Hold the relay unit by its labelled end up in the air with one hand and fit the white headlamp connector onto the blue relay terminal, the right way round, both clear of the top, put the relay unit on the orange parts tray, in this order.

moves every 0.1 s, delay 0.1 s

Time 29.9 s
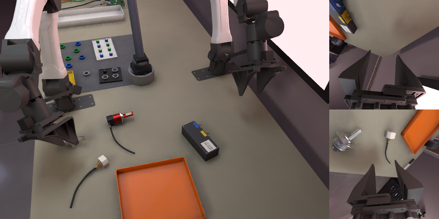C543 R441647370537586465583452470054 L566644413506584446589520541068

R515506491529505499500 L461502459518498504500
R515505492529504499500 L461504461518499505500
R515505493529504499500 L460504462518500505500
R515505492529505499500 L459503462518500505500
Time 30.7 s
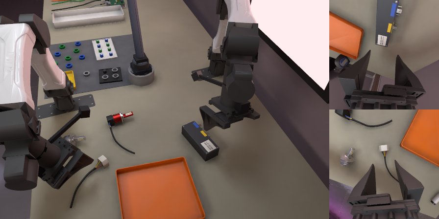C543 R452653364538588529576489435054 L537646383494599488586511551068

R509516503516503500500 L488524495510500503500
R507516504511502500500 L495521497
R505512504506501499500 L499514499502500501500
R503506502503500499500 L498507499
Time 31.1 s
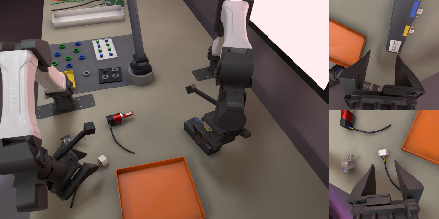C543 R454658365538583541574499433054 L535653381492600497585509552068

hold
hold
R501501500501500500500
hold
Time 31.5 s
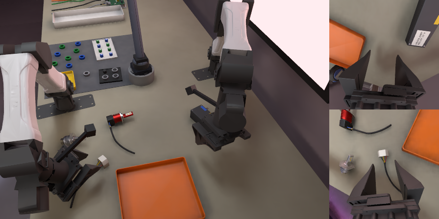C543 R454659365539582542574500432054 L535654381492600497585509551068

hold
R501501501 L499504501501499500500
R502504503500501497500 L503504508503498501500
R504509507500501495500 L508504518505497501500
R506514511501502494500 L511504528506497501500
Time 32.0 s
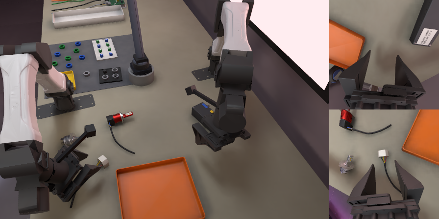C543 R454660365541581542573498432054 L536655384491600499584508553068

R508516512501502495500 L515503534507497501500
R509515511 L517503535508496501500
R508514508500501499500 L516504534508496501500
R507511507 L511510526506497500500
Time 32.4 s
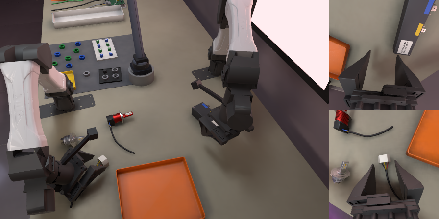C543 R457666370545578543572496430054 L541657395491599509582502557068

R506508506500500499500 L505515518504498500500
R505509507 L500521511
L497525509502500501500
L498532510
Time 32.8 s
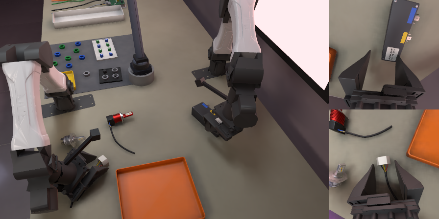C543 R458668370546578541571495429054 L543660402490599512581501559068

L498536510
L498537510
hold
hold
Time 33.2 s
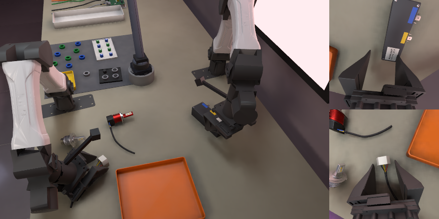C543 R458668370546579541571495429054 L543660403490599510581502559068

R507510509 L499524506
R509513511503498499500 L501514505
L501513510
L503515512508499501500
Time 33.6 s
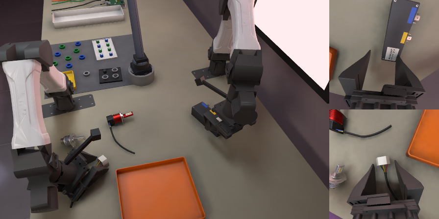C543 R458668370546579540570495429054 L544660404491599512581500559068

L504524516508499501500
L505536521509499500500
L503546526
L501555530513500500500
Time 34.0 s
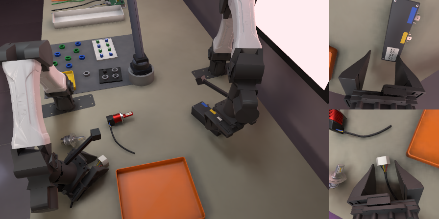C543 R458668370546579540570495429054 L544661404489599508580504560068

L501561530515500499500
L502565531
L502565531
hold
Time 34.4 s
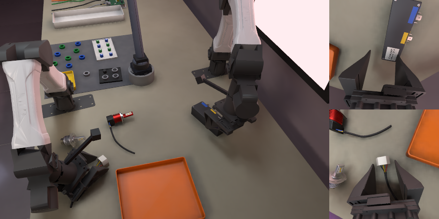C543 R458668370546579540570495429054 L543661404489599506580505560068

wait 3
R508513513504496499500 L504549524516500499500
R509515514 L506538520
R509515514505496498500 L507537524519500499500
R509514514 L509543531523500498500
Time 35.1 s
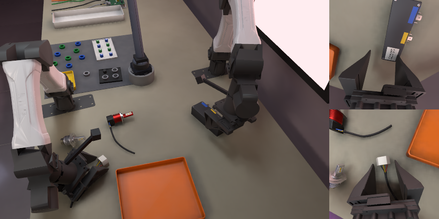C543 R458668370546579540571495429054 L544660404489599506580505560067

L510553539524499497500
L510564545525499497500
L508571550526500497500
R500500500500500500500 L500500500500500500500
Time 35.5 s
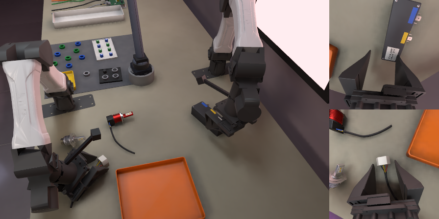C543 R458668370546579540571495430054 L544661404487599510578504562067

L500500500500500500500
hold
hold
hold
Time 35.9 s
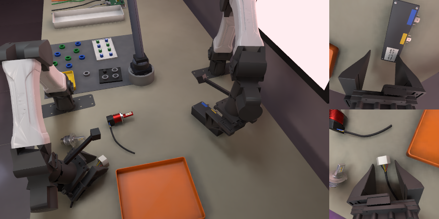C543 R458668370546579540570495429054 L543660404485599508578506562068

L503506501502500499500
R504501502 L504502501506500500500
R505499503499500499500 L505499501510501502500
R505499503 L508498501514501504500
R503499502 L510499502514501506500
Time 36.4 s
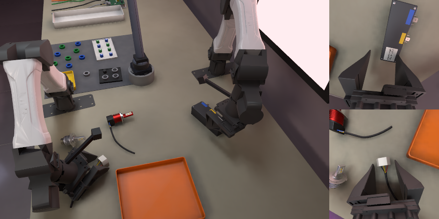C543 R459668371546579540571495429054 L544659405484597517578502562068

R503499501498500499500 L509504503511501507500
R504499501 L506510506508501506500
R504499502 L500514507507501504500
R503500502499501499500 L496516507507501502500
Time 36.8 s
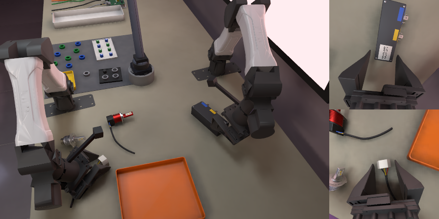C543 R460668372546579539571494429054 L547661406477592531579499561068

L495518507508500501500
L494519508507500501500
L494516507
L495511505
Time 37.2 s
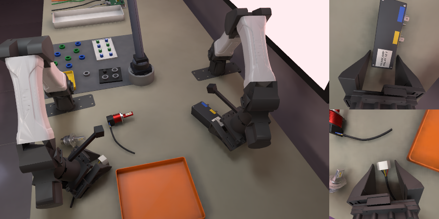C543 R460668372547579538570493429054 L546667409476589538579495561068

L495510504501500500500
hold
hold
R501499500500500500460 L495510504502500500460
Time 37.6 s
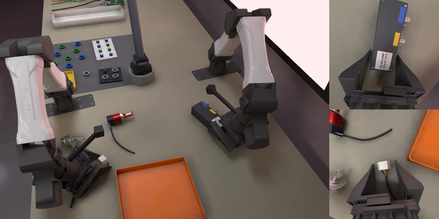C543 R460668372547579538570493429054 L546667409476590537579496561068

R501499500500500500460 L495510504502500500460
R501499500500500500460 L495510504502500501460
R501499500500500500468 L497509505503501500460
L498510505503501500490
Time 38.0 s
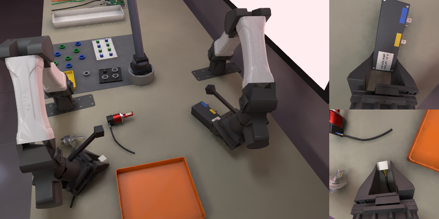C543 R460668372547579539570493429032 L545667408475590536579497562047

L498509505503501500490
R502498500 L497503504501503499490
R502495500500500499500 L497491501499506497500
R502492500 L495477500494510496500
R503489500 L492463498487514496500
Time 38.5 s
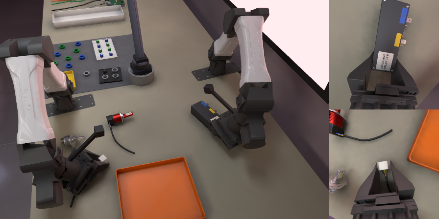C543 R460667372547579539570493429031 L544666409479591537582495558048

R503486500 L489458498484519497500
R503483500498500499500 L487463498485524497500
R504481500 L487474500489526496500
R504480500 L488482503492528495500
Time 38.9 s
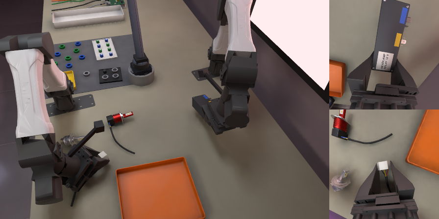C543 R461662373547580538570492429031 L540654406494598519596500529048

R504480500499501499500 L490486505494529494500
R504480500499501498500 L490486504495529493500
R506479501498501498500 L490485502495529493500
R507478501497501497500 L490485502495529493500
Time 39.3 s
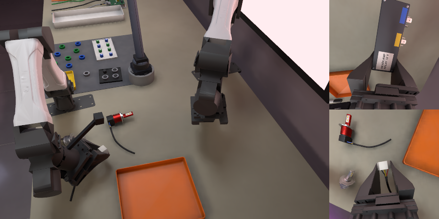C543 R462656373548580537570491429031 L535651406509599511599492490048

R508478502496502497500 L491486503497529492500
R509480502495503496500 L491487502497530491500
R511481502494503495500 L491487501498529492500
R513483503493503494500 L492488501499529491500
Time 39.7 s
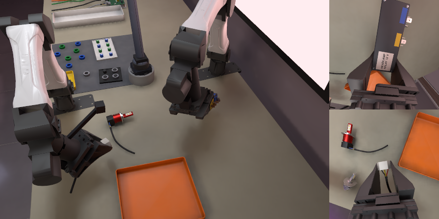C543 R465649373552579531567484428031 L532648407520598502588482457048

R514483502492504493500 L492488501500529490500
R513483502492504493500 L492487502500530489500
R513483502492504494500 L493486501500529488500
R513483502492504494500 L493485501501529487500
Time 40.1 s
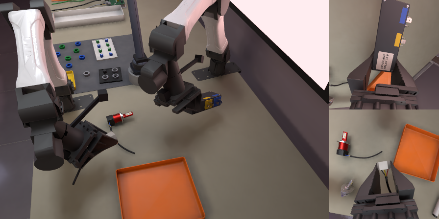C543 R470642374561577519561470427031 L527645406532594490558472424048

R513484503492504493500 L494486501501528485500
R513485502492504493500 L494486501501527484500
R513485503492503494500 L493488501501527483500
R515484502492503494500 L492490501502527481500
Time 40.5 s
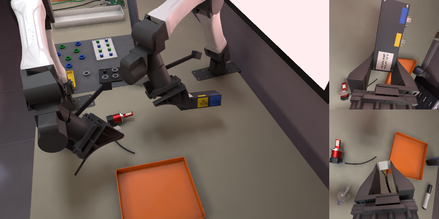C543 R475637375567574507554457428031 L522642406542588477521466408048

R515486504492503494500 L490493501504526480500
R515490505493503495500 L488494500504526480500
R514493507495502496500 L485496499505526480500
R514495507496502497500 L482498498505526480500
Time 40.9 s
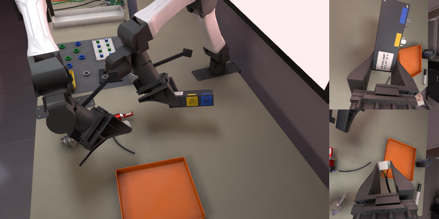C543 R480633376571570499549449430031 L517641406550580466485470406048

R513497507 L478501497504526481500
R512499507498501499500 L475503497502527482500
R511499506498500499500 L471503497500528484500
R509499506498500499500 L468503497499528486500
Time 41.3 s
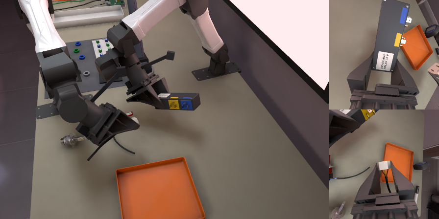C543 R485633379573568496547446430031 L506644405551570450444483419048

R507499504 L470502497498525488500
R506500504 L475503497498522488500
R505500503 L481501497498517490500
R504499503499500499500 L487498498497512492500
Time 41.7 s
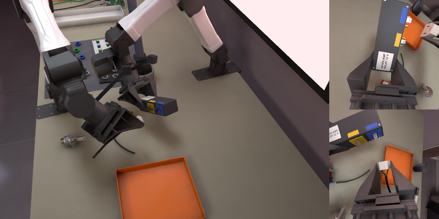C543 R488633381573568495547445431031 L495647405542565437421492439048

L492496498497508495500
hold
R501499500
hold
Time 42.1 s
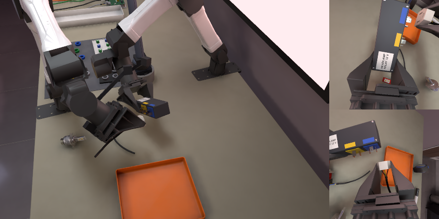C543 R488633381573568495546445431031 L493648405540564435417495444048

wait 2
R500501507499500501500
R499502514499499502500
R500503517499499503500
R501502514499499502500
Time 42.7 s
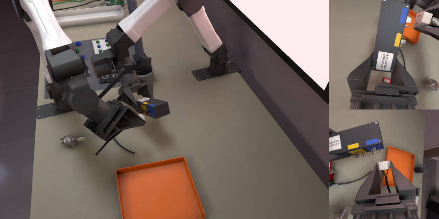C543 R488634384572569496548446431031 L493648405540564435417495444048

R504501511
R506500507499500500500
R505499503
hold
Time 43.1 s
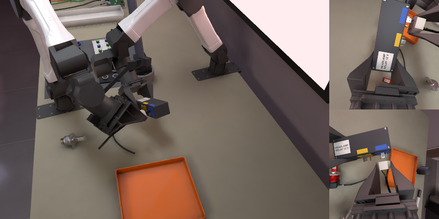C543 R489634388571570496549446432031 L493648405540564435417495444048

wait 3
R502498501499499499500
R503497501500498499500
hold
R503496500
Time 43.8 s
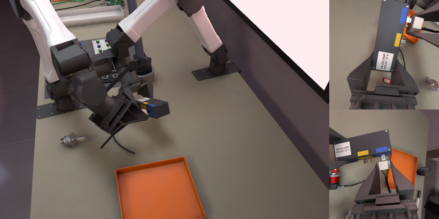C543 R490634388571570497550446432031 L493648405540564435417495444048

R503497501500499499500
R502497500
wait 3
R502498500501500500500
R503497499
